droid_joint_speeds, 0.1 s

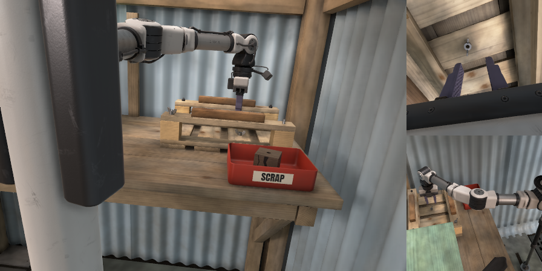R joints -17 99 95 56 -101 -92 42, 888 -125 900, -3 -1 -100, -98 -17 3, 39. Torso joints 579. Base. Camera -11 -298 1091, 91 30 -30, 33 -94 7

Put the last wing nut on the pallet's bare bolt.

[0.12, -0.15, 0.02, -0.18, 0.10, 0.06, -0.04, 0.64, 0.000, 0.000, 0.000, 0.00]
